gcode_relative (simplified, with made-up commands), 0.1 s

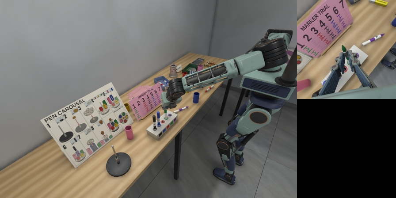R 402 462 889, 46 -31 -83, -58 -82 -2, 13. Base. Camera -34 1035 1491, 57 -57 -60, -74 -66 -8

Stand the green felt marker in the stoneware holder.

G91 G1 X-2.2 Y1.5 Z-0.2 A-0.6 B-1.2 C0.0 S0.1
